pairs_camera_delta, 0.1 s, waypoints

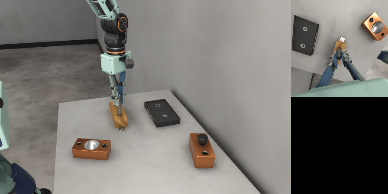R -102 9 858, -1 88 47, -61 37 -70, 15. Base. Camera 528, 1 -88 -47

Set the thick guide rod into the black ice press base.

position x=+0 y=-17 z=-9 rotation rx=+0.1 ry=-0.1 rz=+0.3 grip=-15 | base forward=+0 left=+0 turn_left=+0.0
